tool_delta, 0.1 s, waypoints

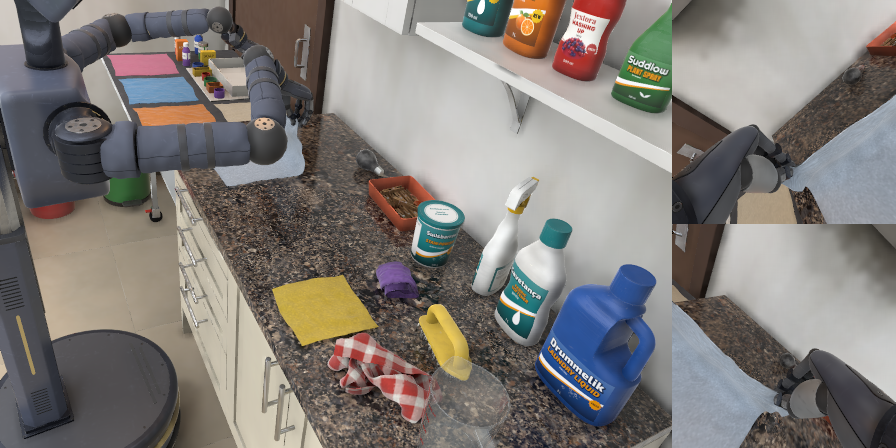R -35 619 1394, 11 99 8, 82 -14 56, 0, tips 14 40 125, 21 50 126, 4 49 125, -13 47 122, -28 49 109. L -153 620 1648, 13 99 5, -93 14 -34, 0, tips 16 -45 124, 23 -52 126, 2 -46 125, -13 -47 122, -28 -49 110. Base. Camera 1509, 7 56 82, 99 -12 0

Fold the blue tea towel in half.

R502459506490500500500t505537480i498479490m501491495r500500500l500500500 L503543506511500500500t504468482i496522490m503509495r500500500l500500500 B500500501
